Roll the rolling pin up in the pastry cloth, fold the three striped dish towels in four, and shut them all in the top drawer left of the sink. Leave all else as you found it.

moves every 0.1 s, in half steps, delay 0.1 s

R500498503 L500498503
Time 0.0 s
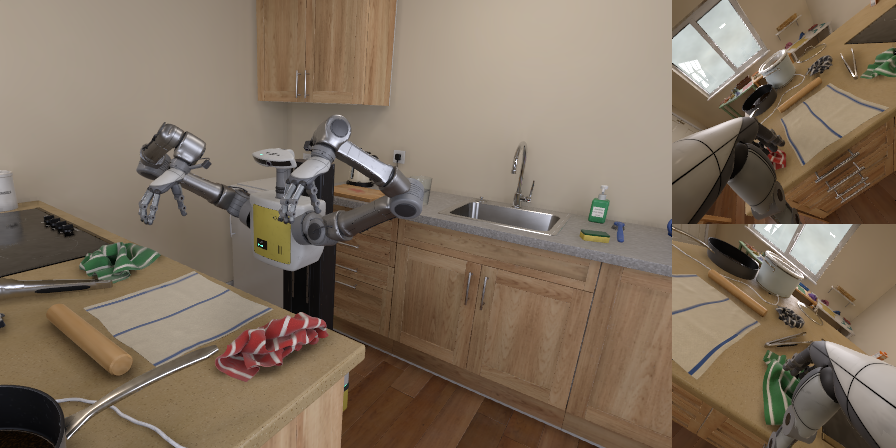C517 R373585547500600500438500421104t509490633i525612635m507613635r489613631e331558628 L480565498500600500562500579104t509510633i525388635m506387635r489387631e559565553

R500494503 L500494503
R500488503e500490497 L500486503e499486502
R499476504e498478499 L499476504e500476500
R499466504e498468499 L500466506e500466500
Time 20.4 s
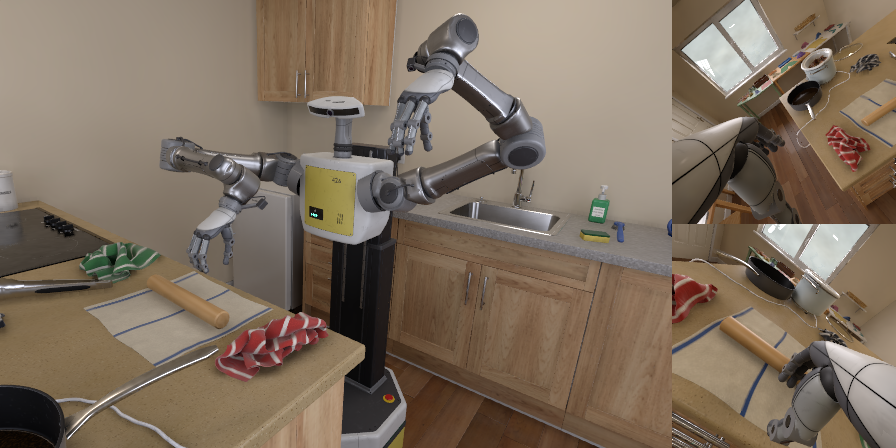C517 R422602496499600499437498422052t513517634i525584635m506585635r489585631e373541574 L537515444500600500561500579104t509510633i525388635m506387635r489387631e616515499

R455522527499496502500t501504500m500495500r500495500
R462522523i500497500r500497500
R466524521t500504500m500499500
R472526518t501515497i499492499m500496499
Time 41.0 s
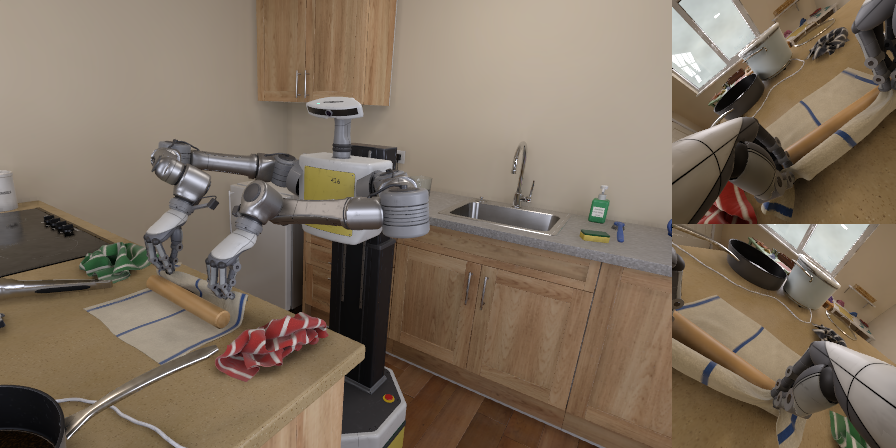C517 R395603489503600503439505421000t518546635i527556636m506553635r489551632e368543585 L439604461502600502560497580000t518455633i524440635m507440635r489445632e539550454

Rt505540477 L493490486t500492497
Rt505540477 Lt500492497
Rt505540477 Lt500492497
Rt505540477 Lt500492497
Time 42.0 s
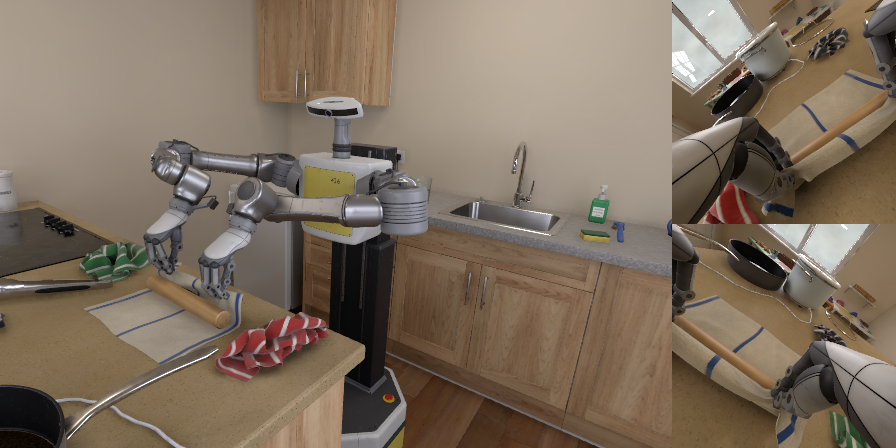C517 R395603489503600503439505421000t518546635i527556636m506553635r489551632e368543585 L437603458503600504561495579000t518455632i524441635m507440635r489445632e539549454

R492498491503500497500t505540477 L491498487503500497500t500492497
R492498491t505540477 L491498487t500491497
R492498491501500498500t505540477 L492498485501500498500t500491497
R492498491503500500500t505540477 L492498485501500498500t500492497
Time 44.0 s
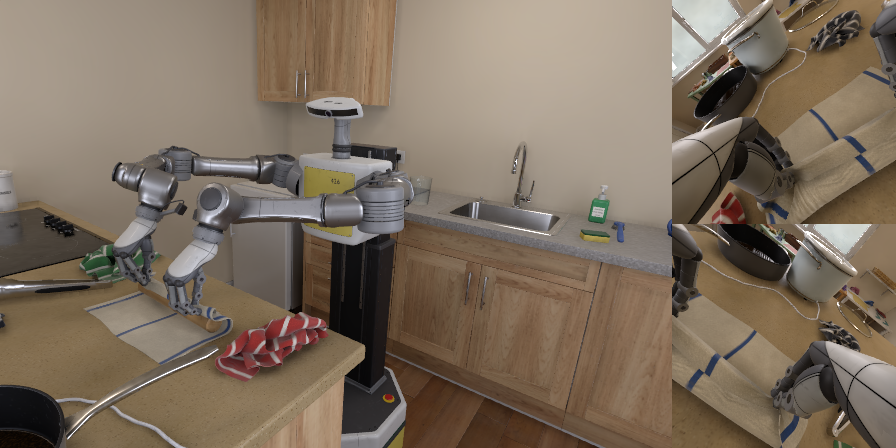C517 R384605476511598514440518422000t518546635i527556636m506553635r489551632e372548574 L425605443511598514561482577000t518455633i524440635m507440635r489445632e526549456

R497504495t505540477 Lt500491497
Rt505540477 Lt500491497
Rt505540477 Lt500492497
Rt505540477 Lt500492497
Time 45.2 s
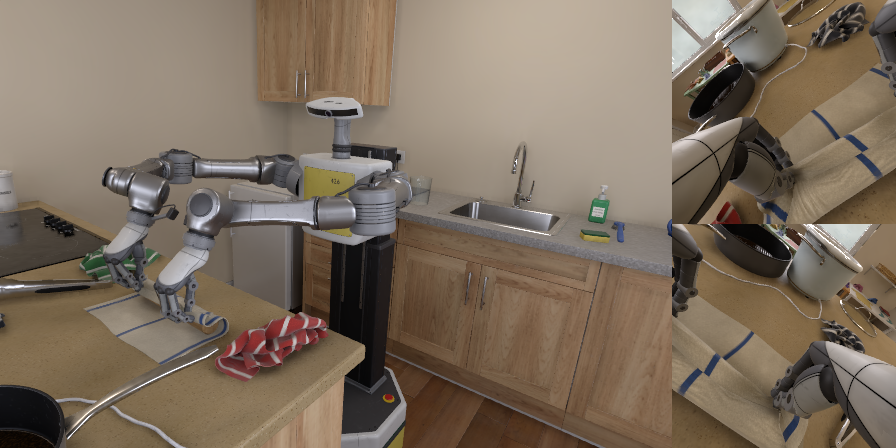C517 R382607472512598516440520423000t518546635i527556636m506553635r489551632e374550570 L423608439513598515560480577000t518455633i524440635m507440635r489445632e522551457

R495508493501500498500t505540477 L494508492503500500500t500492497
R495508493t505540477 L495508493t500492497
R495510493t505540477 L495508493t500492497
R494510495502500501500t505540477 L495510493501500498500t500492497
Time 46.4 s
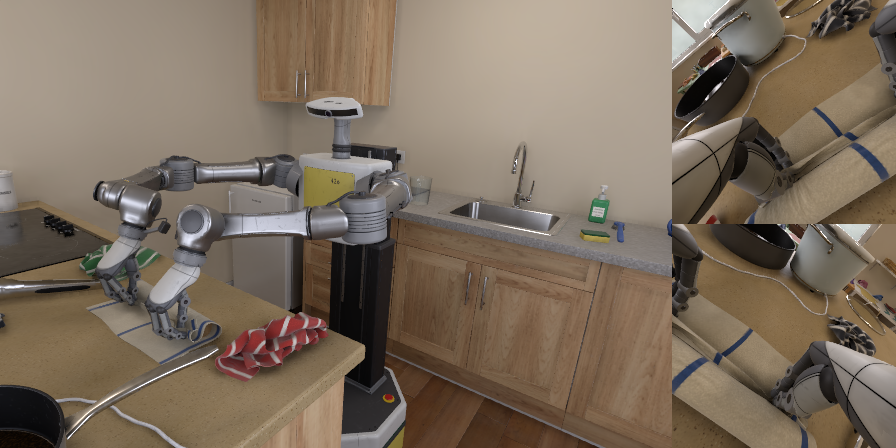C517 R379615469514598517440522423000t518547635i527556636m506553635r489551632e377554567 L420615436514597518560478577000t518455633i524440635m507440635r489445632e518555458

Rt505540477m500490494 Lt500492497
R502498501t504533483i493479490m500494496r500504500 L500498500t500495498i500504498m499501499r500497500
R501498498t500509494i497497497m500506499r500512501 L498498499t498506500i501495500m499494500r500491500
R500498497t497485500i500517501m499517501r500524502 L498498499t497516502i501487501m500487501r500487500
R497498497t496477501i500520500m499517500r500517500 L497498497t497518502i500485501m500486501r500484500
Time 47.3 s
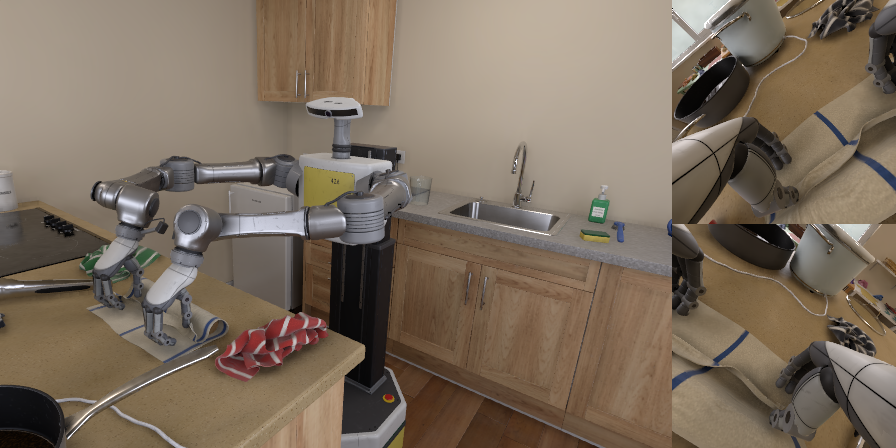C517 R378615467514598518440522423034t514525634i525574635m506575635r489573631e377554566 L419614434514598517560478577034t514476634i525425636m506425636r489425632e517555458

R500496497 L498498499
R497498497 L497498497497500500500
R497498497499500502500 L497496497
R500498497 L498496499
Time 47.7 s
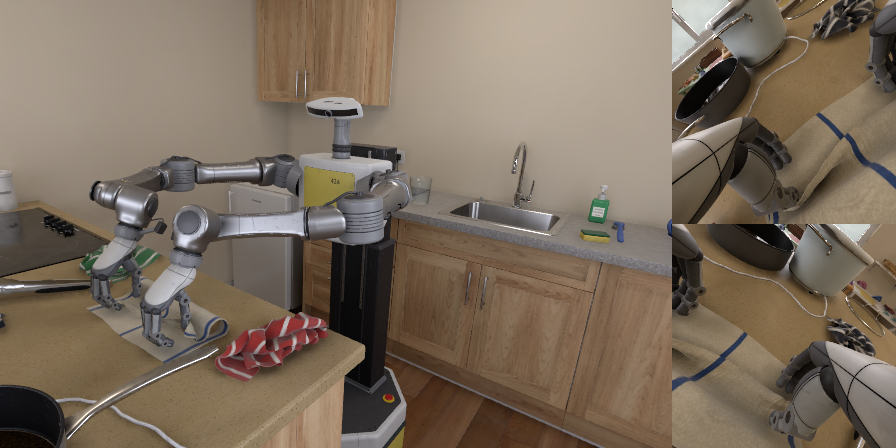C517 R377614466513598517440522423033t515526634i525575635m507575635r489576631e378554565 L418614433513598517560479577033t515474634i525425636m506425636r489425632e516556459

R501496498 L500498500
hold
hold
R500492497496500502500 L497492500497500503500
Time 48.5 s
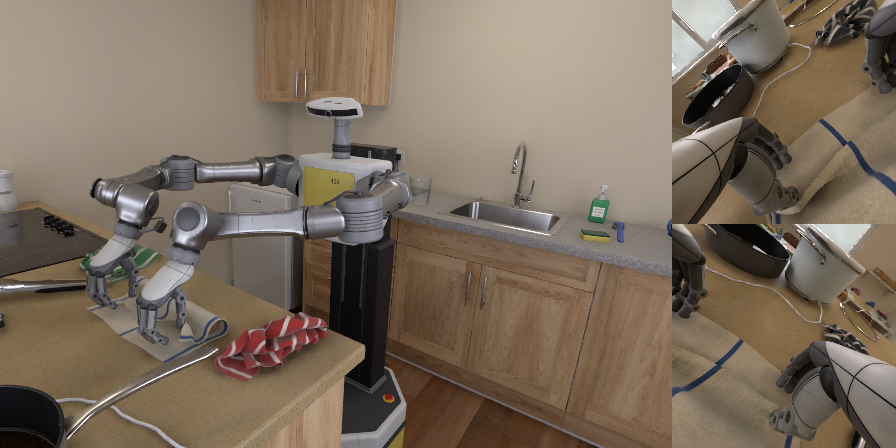C517 R376612464509599512439515422033t515526634i525575635m507575635r489576631e378553565 L416612432510599512561484578033t515474634i525425636m506425636r489425632e517555459

R503474503491500508500 L502476504491500508500e510488498
R505470507488500508500 L505472507489500509500
R508466509487500509500 L506466508487500509500
R508460512487500509500 L509460511487500509500
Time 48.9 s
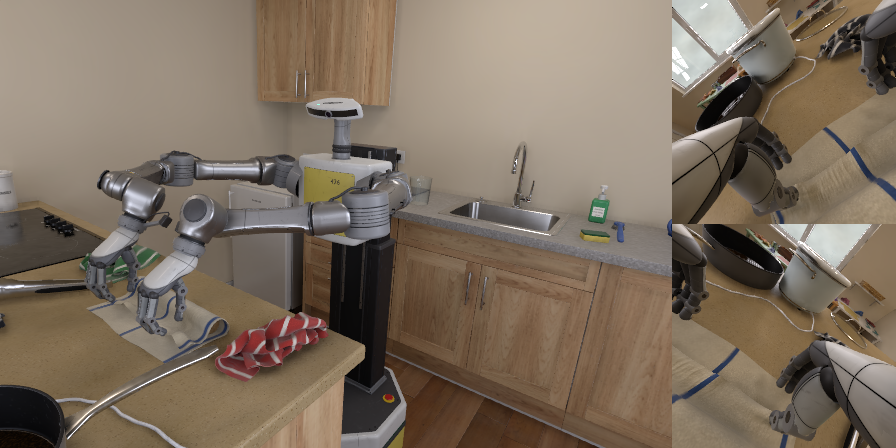C517 R376607463504600505439507421033t515526634i525575635m507575635r489576631e376550568 L416607432504600505562494578033t515474634i525425636m506425636r489425632e520553458

R511460515487500509500 L511458515488500511500
R514456517487500509500 L514456517488500511500
R516456519488500511500 L514458517488500508500
R509470513 L509472513492500506500
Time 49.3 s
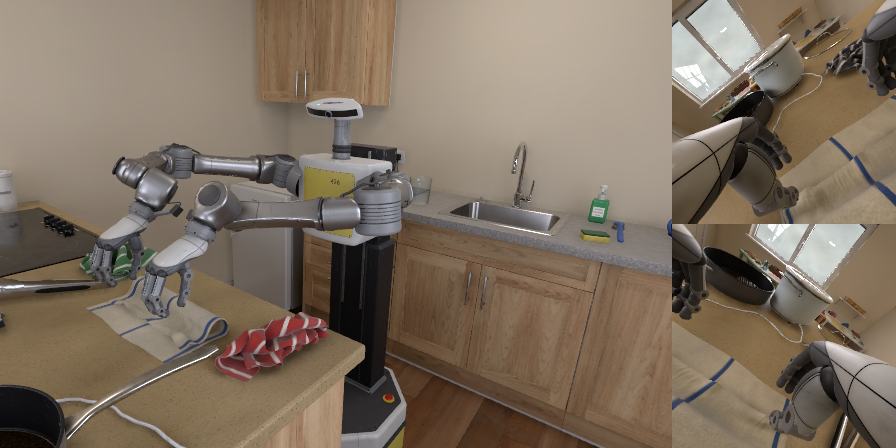C517 R378599466496600495439494421033t515526634i525575635m507575635r489576631e373545574 L418599435496600495562506579033t515474634i525425636m506425636r489425632e526550456

R503490505499500502500
hold
hold
hold
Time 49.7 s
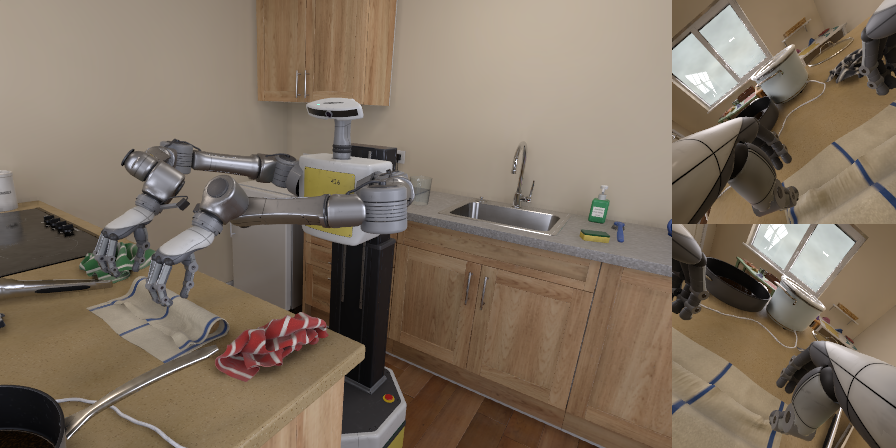C517 R379595467494599492439489421033t515526634i525575635m507575635r489576631e373543576 L419595436493599491561511578033t515474634i525425636m506425636r489425632e528549456

hold
R502496504 L503496503
R502496504 L503496503
hold
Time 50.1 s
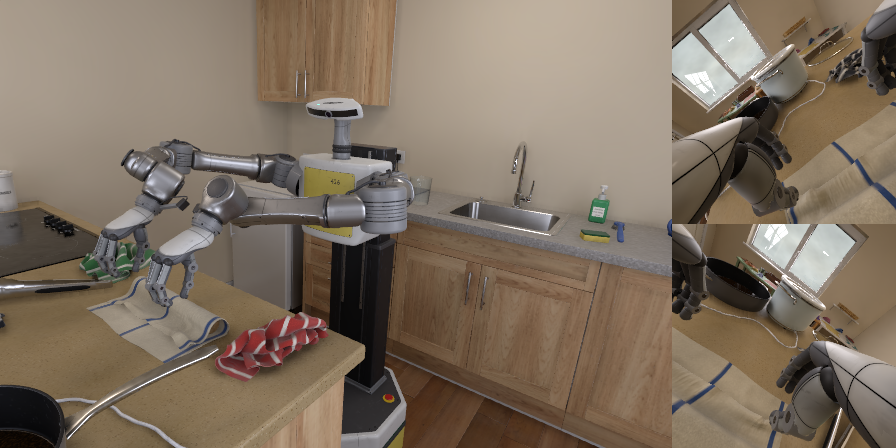C517 R379595467494599492439490421033t515526634i525575635m507575635r489576631e372543576 L419595436493599492561511578033t515474634i525425636m506425636r489425632e528549456

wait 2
Lt500497500i500496500m500499500
Lt502485500i502476500m500487503r500494501
Lt508457492i503451492m500455502r498472502
Lt513435475i503433474m499436492r496451495
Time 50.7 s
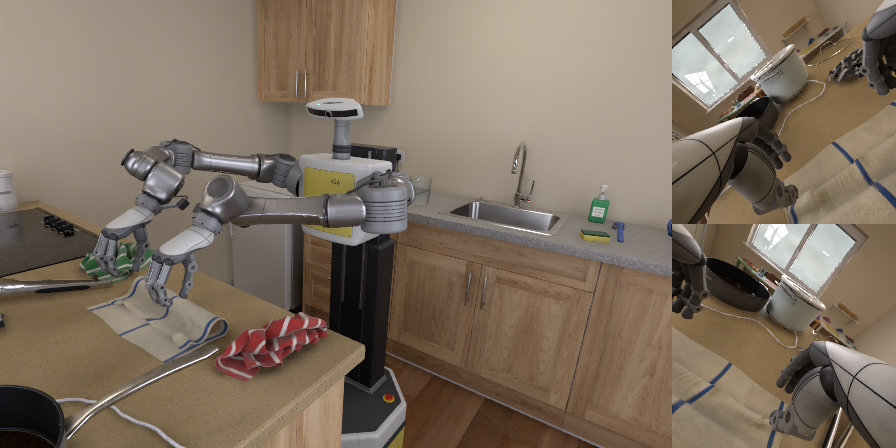C517 R379595467494599492439490421033t515526634i525575635m507575635r489576631e372542576 L419595436493599492561511578034t515469634i526417636m506421637r489423632e528549456

Lt512442470i501452475m498431473r494439481
Lt508465476i500476482r494451474
Lt503488490i500493493m499480484
Lt501495496i501494494m500493493r498489489
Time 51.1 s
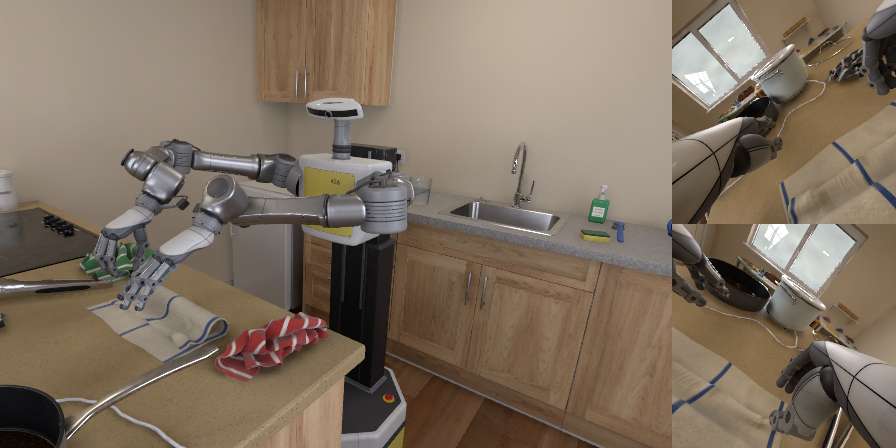C517 R379595467494599492439490421033t515526634i525575635m507575635r489576631e372542576 L419595436493599492561511578039t529402607i528351611m505341617r483356617e528549456

Lt501496496r499495495
Rt500503501i501505501 Lm500499498
Rt503519500i502526500m500513503r500505502
Rt508546491i503550491m500546502r498524502
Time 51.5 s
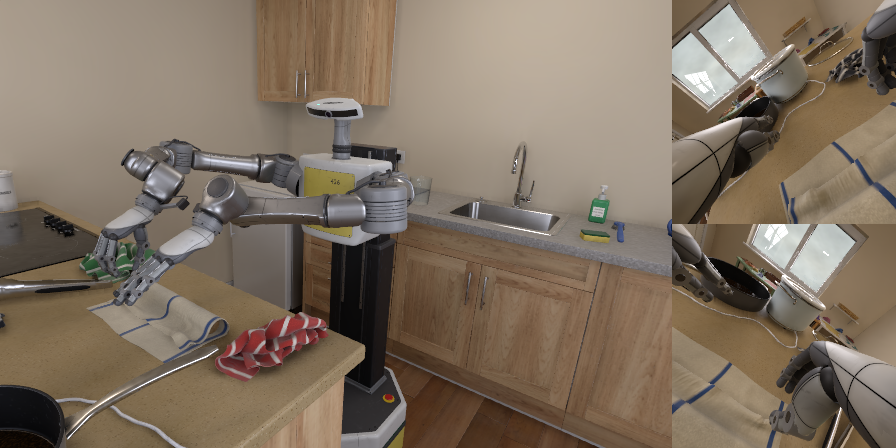C517 R379595467494599492439490421033t515527634i525576636m507575635r489576631e372542576 L419595436493599492561511578040t530396602i529345605m505334610r481343605e528549456

Rt513565474i503564476m499565491r495557492
Rt513558467i502547474m498565477r493568476
Rt507532478i501525481m498538479r495546477
Rt502510491i500510490
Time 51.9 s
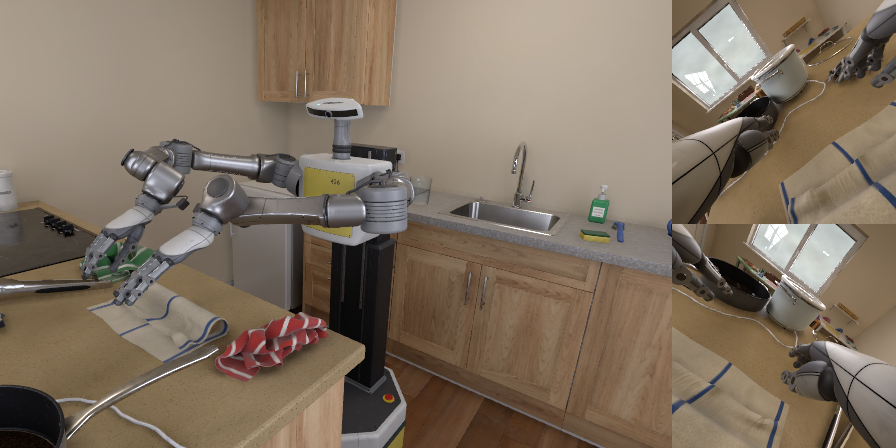C517 R379595467494599492439490421037t527591614i529644616m506643628r484633624e372542576 L419595436493599492561511578039t531395601i529345605m505335610r481343605e528549456

Rt501505495i500506494m500510490r499508491
hold
R512500505494500498500m500505495r499504496 L502502513500502506500
R529506509482498493500 L502506531504502517500
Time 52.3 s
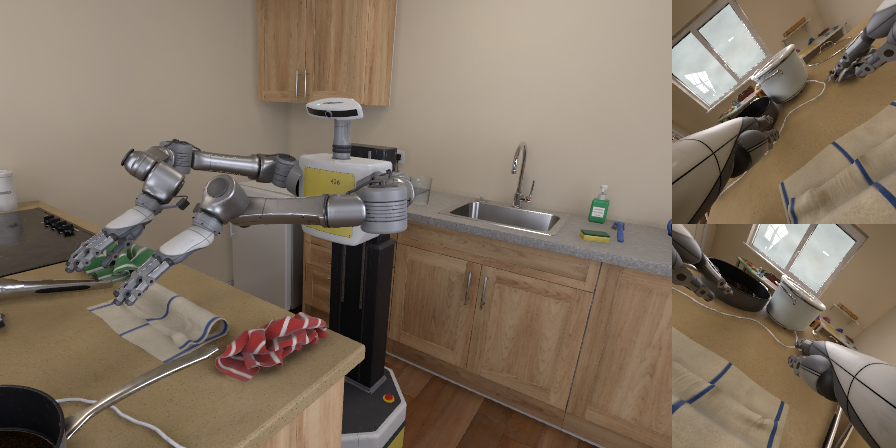C517 R379595467494599492439490421040t530604602i529655605m505665611r481655606e372542576 L419595436493599492561511578039t531395601i529345605m505335610r481343605e528549456

R541510514475496486500 L502508544506504526500
R544510517473496485500 L502512547508504531500
R541512517473496485500 L502514544507504532500
R538516514471494485500 L503516542508504531500
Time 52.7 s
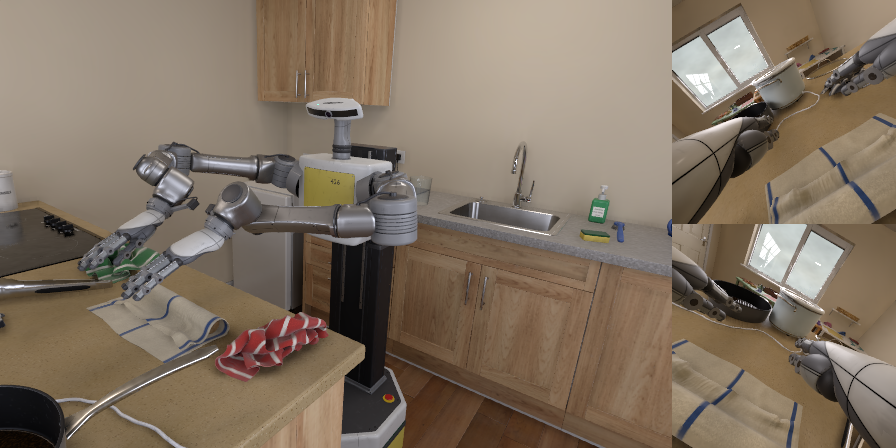C517 R386597469501597476440482422040t530605601i529655605m505666610r481657605e369546582 L418597444477597496561518577039t531395601i529345605m505335610r481343605e535556454

R535516514471496485500 L504518538508506531500
R534518516473496485500 L505518536508506531500
R531518516473496485500 L507518535508504531500e536564504
R527518518473494485500 L508518531508504531500
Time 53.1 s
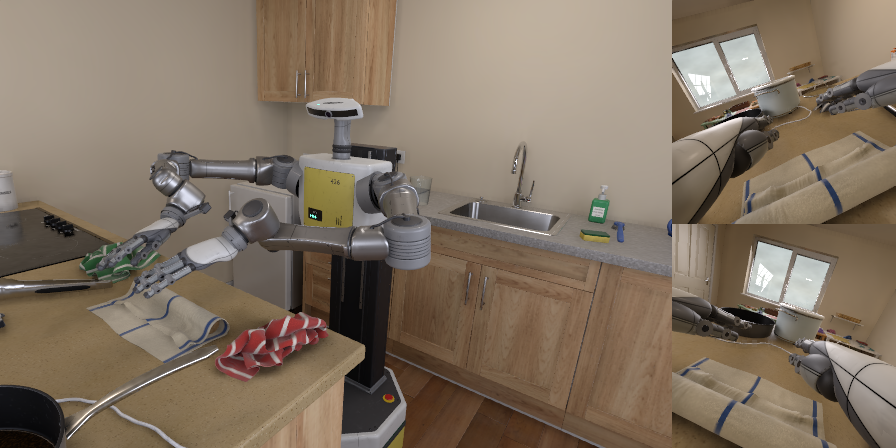C517 R394600471512589457440472425040t530605601i529655605m505666610r481657605e365554590 L418600452456590501558528576039t531395601i529345605m505335610r481343605e543569454

R521518518473494485500 L509518526507504532500
R518520519472496484500 L512520523507506532500
R518520519476496488500 L514522520507504525500
R516518519487498494500 L516522519505502515500
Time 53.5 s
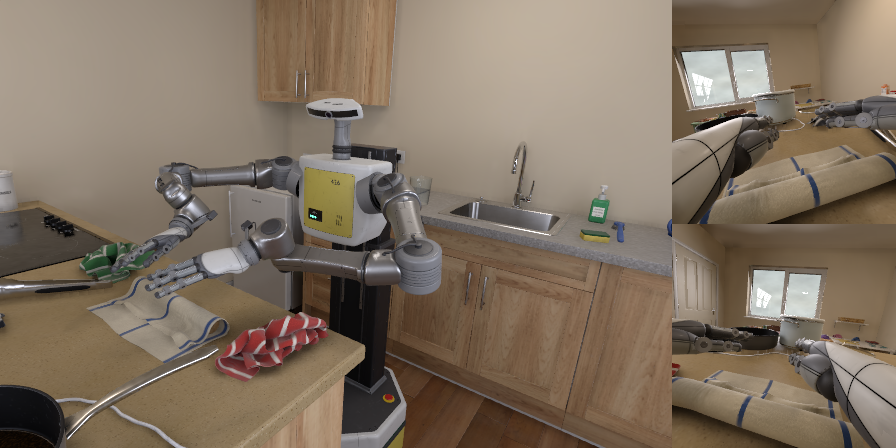C517 R400604473523577440439464430040t530605601i529655605m505666610r481657605e363566598 L419603458437577507554537576039t531395601i529345605m505335610r481343605e552584456

R513518516495500496500 L514520517
R511520515 L511520518
R511522515 L510520516
R511520515 L509520513
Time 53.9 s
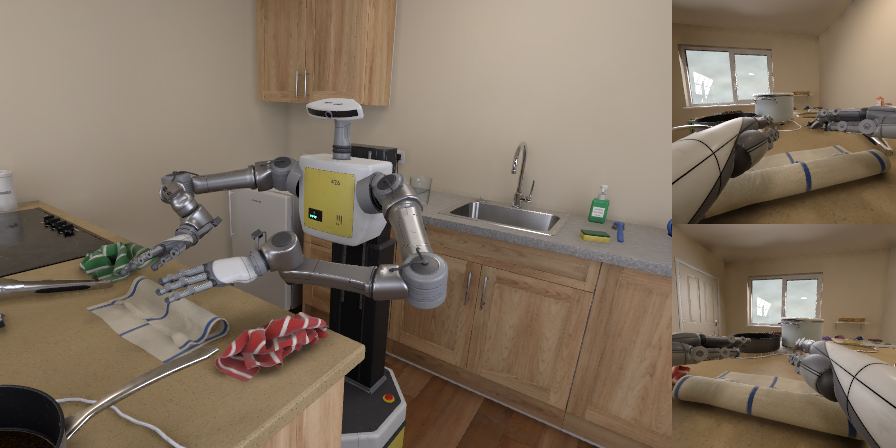C517 R403608476526572436438462431040t530605601i529655605m505666610r481657605e362574602 L422608462432573510552538576039t531395601i529345605m505335610r481343605e556592459

R511520515 L511520512
R511520512 L511522512e508514507
R508516509 L508516509e503510505
Le500504503
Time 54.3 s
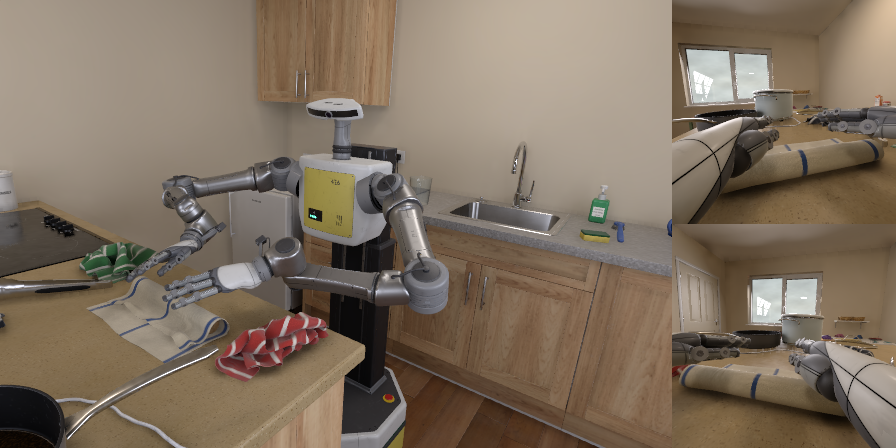C517 R405612479526572436438462431040t530605601i529655605m505666610r481657605e363577604 L424613464432573510552538576039t531395601i529345605m505335610r481343605e557596461

hold
R502498501
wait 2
R502498501
R500500500 L500500500
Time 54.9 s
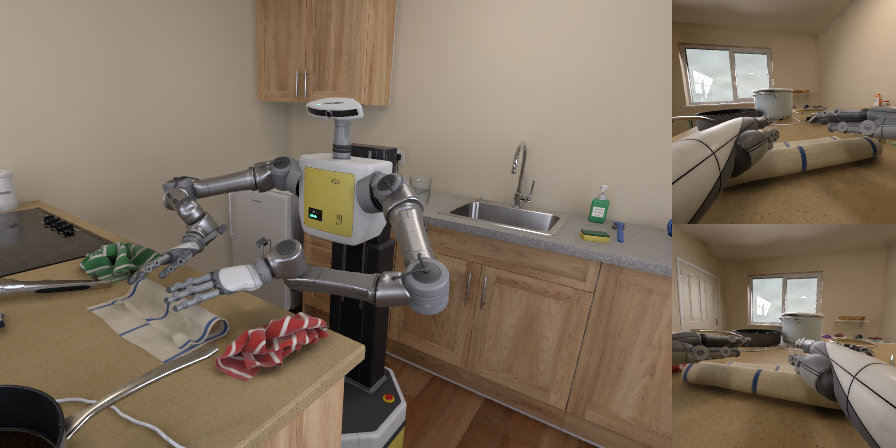C517 R405614480526572436438462431040t530605601i529655605m505666610r481657605e363578604 L424614465432573510552538576039t531395601i529345605m505335610r481343605e558597461

hold
hold
hold
R502502501 L502502501
R502506501 L502508501
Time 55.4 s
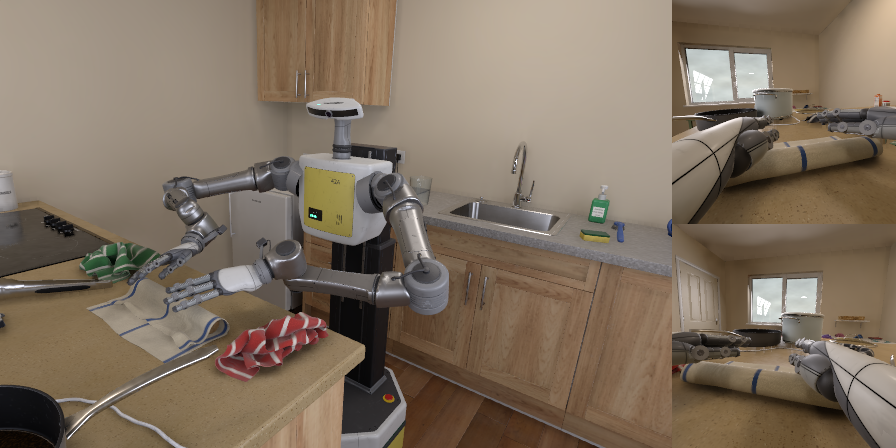C517 R405614479526572436438462431040t530605601i529655605m505666610r481657605e363578604 L424614464432573510552538576039t531395601i529345605m505335610r481343605e558597461

R502508501 L502510501
R502510501 L502508501
R502510501 L500508503
R500508503 L500508503
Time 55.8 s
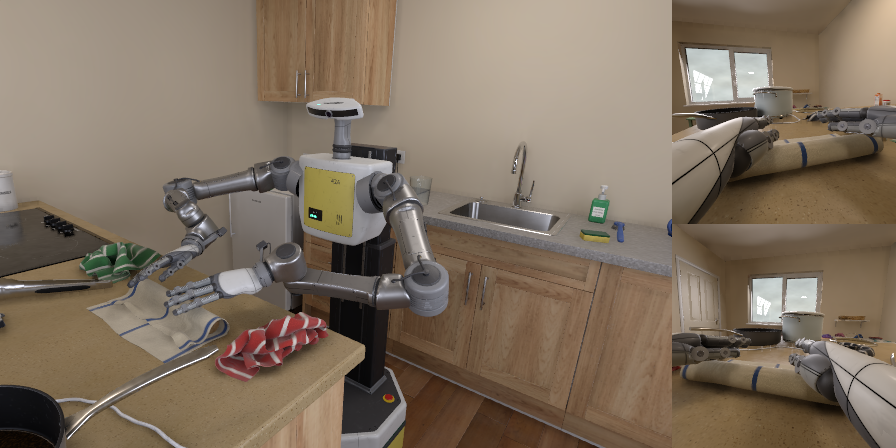C517 R405616479526572436438462431040t530605601i529655605m505666610r481657605e363580604 L424616464432573510552538576039t531395601i529345605m505335610r481343605e558598462

hold
hold
hold
R506498508 L506498508
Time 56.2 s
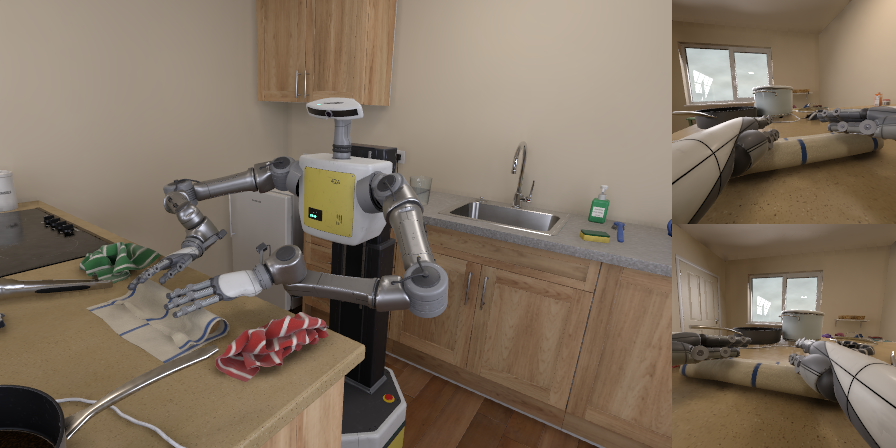C517 R405617479526572436438462431040t530605601i529655605m505666610r481657605e363581604 L424617464432573510552538576039t531395601i529345605m505335610r481343605e558599462

R512498513 L511498515
R514498517 L514498517
R514498517 L514498517e507500501
R514500517 L513498519e507502501
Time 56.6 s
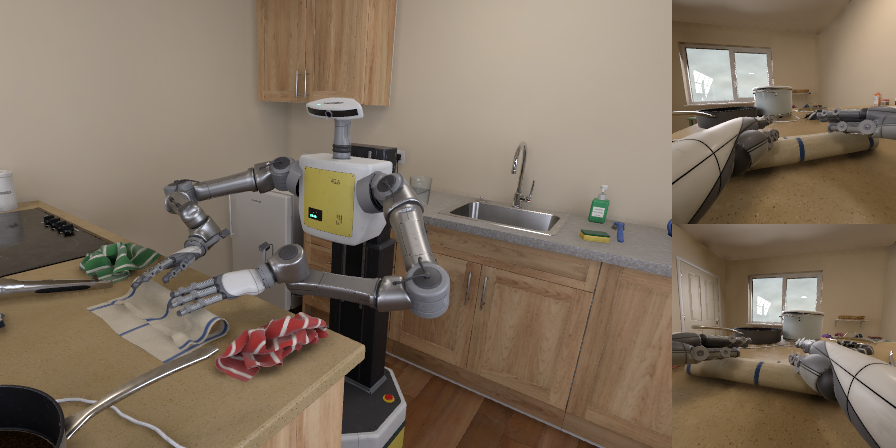C517 R407617481526572436438462431040t530605601i529655605m505666610r481657605e363581605 L426617467432573510552538576039t531395601i529345605m505335610r481343605e559600463

R514500517 L513498516e507502501
R514498517 L513498516e507502501
R513498516 L514498517e507502501
R514498517 L514500517e509504502
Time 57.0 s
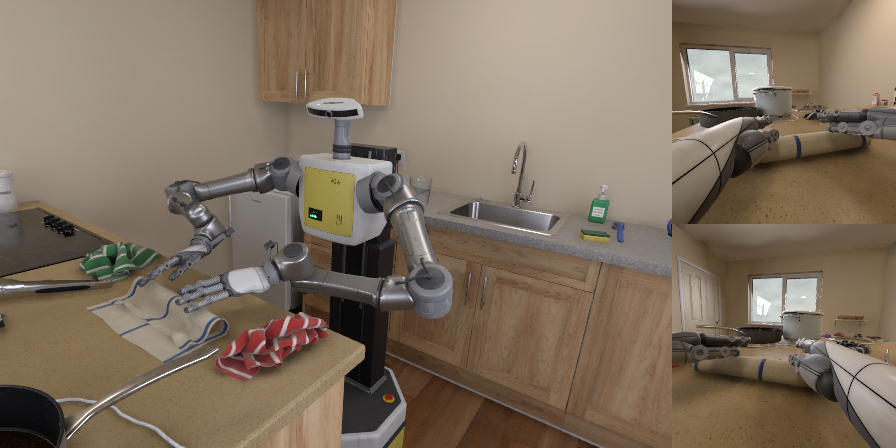C517 R409617485526572436438462431040t530605601i529655605m505666610r481657605e363582607 L428617470432573510552538576039t531395601i529345605m505335610r481343605e561601463

R514498517 L513500516e507504504
R514498517 L513498516e506502502
R513500516 L513498519e507502501
R513500516 L513498519
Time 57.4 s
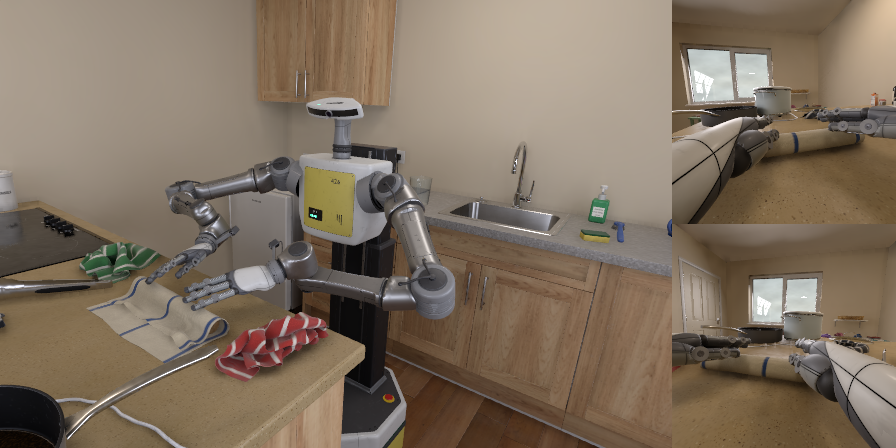C517 R412617488526572436438462431040t530605601i529655605m505666610r481657605e363583609 L431617473432573510552538577039t531395601i529345605m505335610r481343605e563601464

R513498516 L513498516
R514498517 L513498516
R513498516 L513498516
R506498511
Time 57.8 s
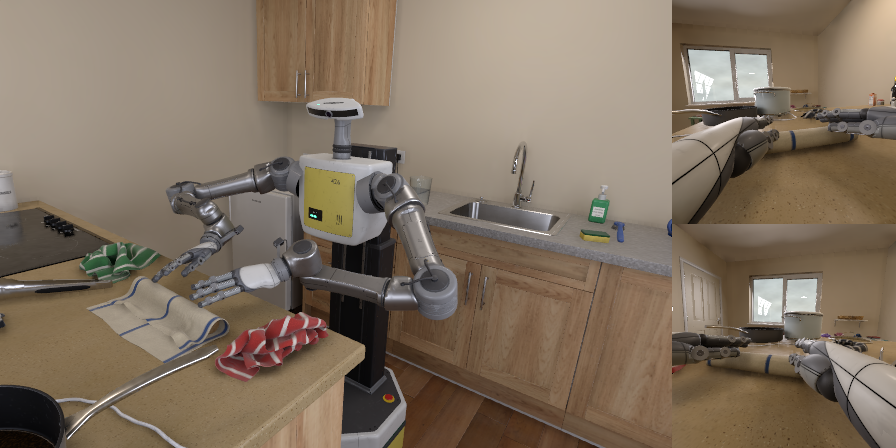C517 R414617491526572436438462431040t530605601i529655605m505666610r481657605e363584610 L434617477432573510552538576039t531395601i529345605m505335610r481343605e564602464

R503498505 L503498505
hold
hold
R491498487 L489496485
R480496472 L478494470
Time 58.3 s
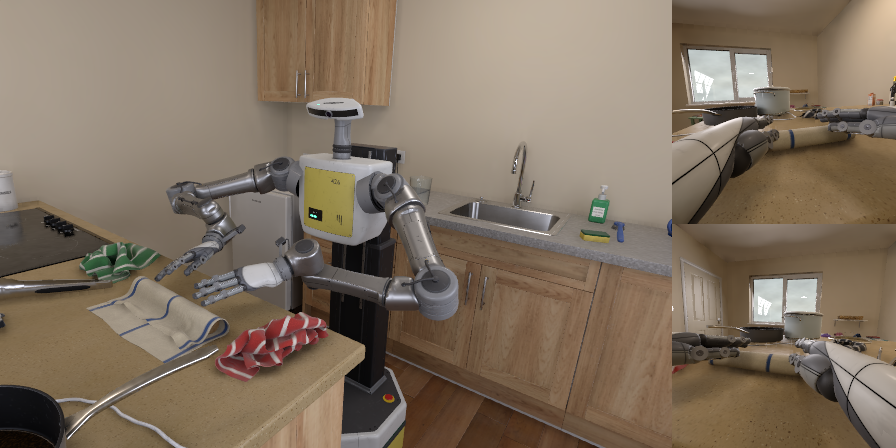C517 R415617493526572436438462431040t530605601i529655605m505666610r481657605e363584611 L434617478432573510552538576039t531395601i529345605m505335610r481343605e565603465

R473496466 L473496466e481488491
R475494468 L475498468e481488491
R476496469 L476496469e482492493
R478498470499500502500 L478498470e483496496
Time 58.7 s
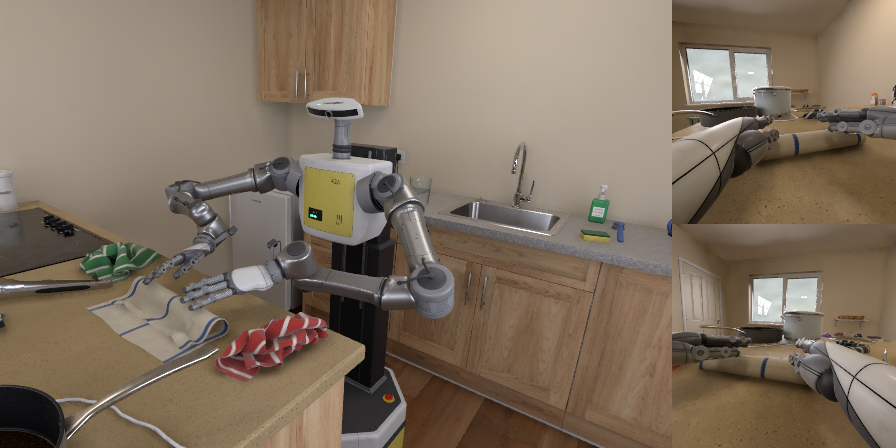C517 R410617486526572436438462431040t530605601i529655605m505666610r481657605e363582608 L429617471432573510552538576039t531395601i529345605m505335610r481343605e561600463

R481498473 L481498473e483496496
R483500477 L483500477e484498497
R488500487 L489502485e490502499
R494500495 L495502493e494504500
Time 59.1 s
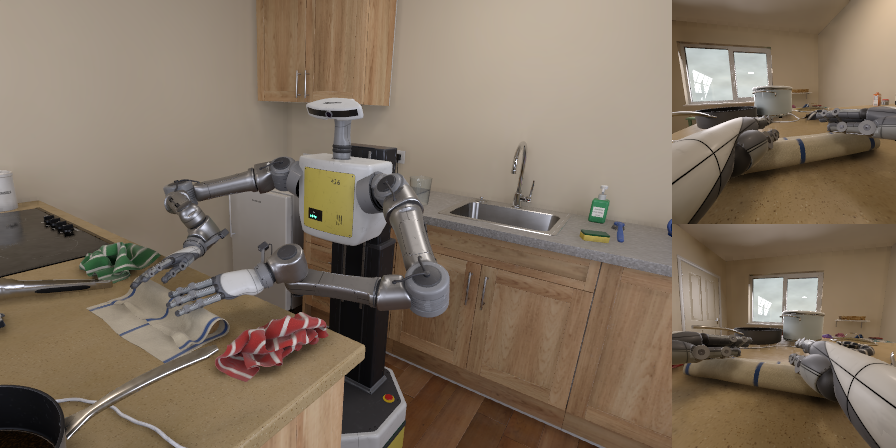C517 R405617480526572436439462431040t530605601i529655605m505666610r481657605e363581605 L424617465432573510552538576039t531395601i529345605m505335610r481343605e558599462

R498504499 L500504500e497508503
R500506500 L500506500e497508503
R500504500 Le499504502
hold
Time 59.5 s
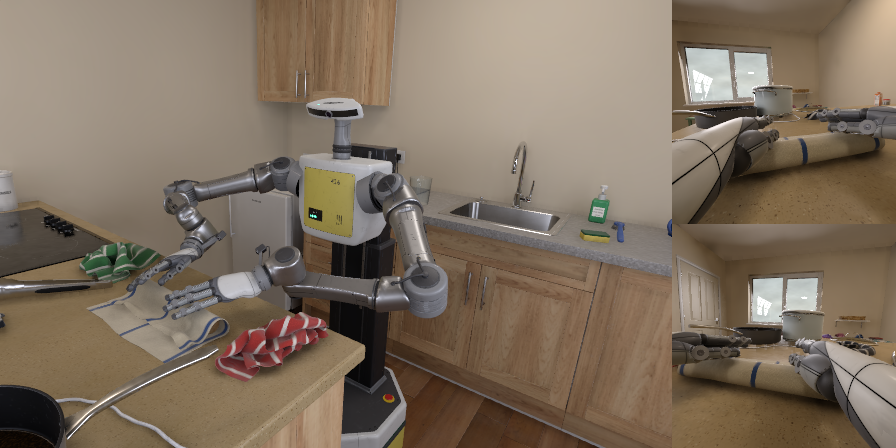C517 R404618479526572436439461431040t530605601i529655605m505666610r481657605e364582604 L423618464432573510552538576039t531395601i529345605m505335610r481343605e558600462

hold
hold
R503500503 L502502501
R502504501 L502504501
R502506501 L502504501
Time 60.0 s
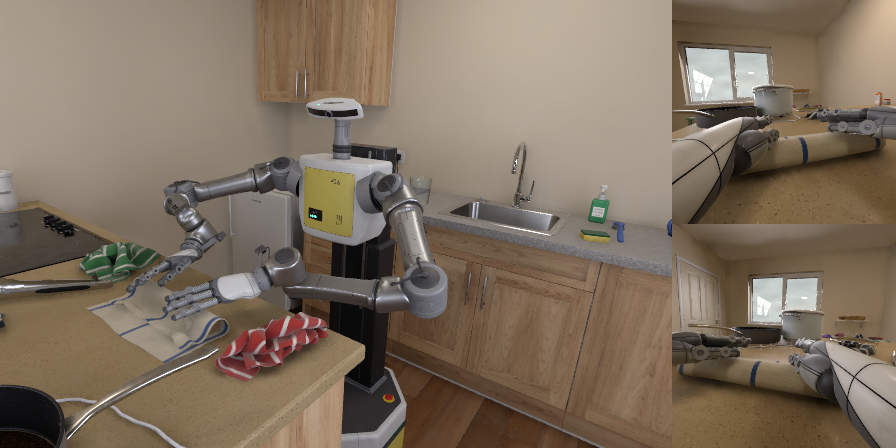C517 R404618478526572436438461431040t530605601i529655605m505666610r481657605e364582604 L423619464432573510552538576039t531395601i529345605m505335610r481343605e558600462

R502506501 L502504501
hold
hold
Lt500501501
